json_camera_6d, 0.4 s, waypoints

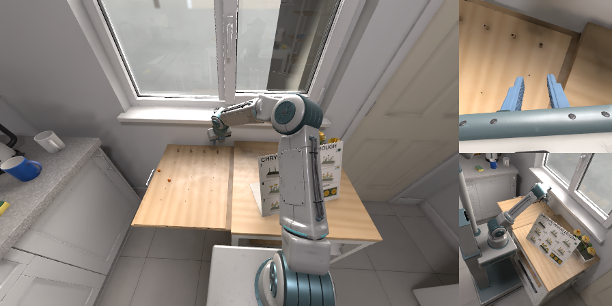R -63 -63 900, -13 38 92, 94 -26 24, 34. Base. Head 3 46. Camera 769, 0 -70 -72
{"arm": {"position": [-0.063, -0.063, 0.900], "rotation": [-0.329, -0.889, 0.319, 0.935, -0.259, 0.242], "gripper": 0.034}, "base": [0.000, 0.000, 0.000], "head": [0.049, 0.798]}

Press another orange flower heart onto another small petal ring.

{"arm": {"position": [-0.209, -0.029, 0.908], "rotation": [-0.464, -0.864, 0.195, 0.854, -0.378, 0.358], "gripper": 0.034}, "base": [0.000, 0.000, 0.000], "head": [0.050, 0.798]}
